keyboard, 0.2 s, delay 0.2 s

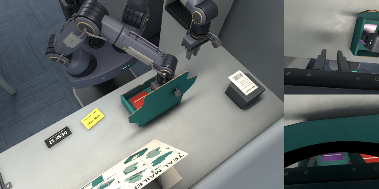R 99 896 494, 0 100 0, -83 0 -56, 71. L 219 749 609, 0 100 0, -83 0 -56, 26. Base. Camera 1689, 1 88 48, 100 -1 0

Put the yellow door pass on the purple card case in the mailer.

R> a35 r25 s13 e9
